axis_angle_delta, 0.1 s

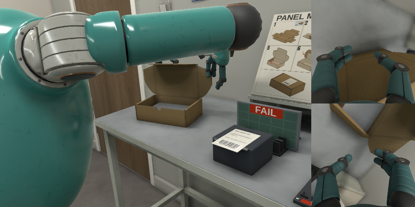R 639 -100 963, 22 40 -89, 46 76 46, 52, tips 0 -35 145, 12 34 147, -12 34 146. L 662 160 954, 21 -29 -94, 10 -94 31, 52, tips 0 35 145, 12 -34 147, -12 -34 147. Base. Camera -133 -675 1192, 61 73 -31, 75 -66 -9

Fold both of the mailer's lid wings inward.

right position: 0.1 0.2 -0.1; rotation: -0.10 -0.28 0.95 1.5; gripper: 5.2; thumb: 0.0 0.0 0.0; middle: 0.0 0.1 0.0
left position: -0.1 -0.1 0.0; rotation: 0.24 0.23 -0.94 0.8; gripper: 5.2; thumb: 0.0 0.0 0.0; index: 0.0 0.1 0.0; middle: 0.0 0.1 0.0
base: 0.0 0.0 0.0
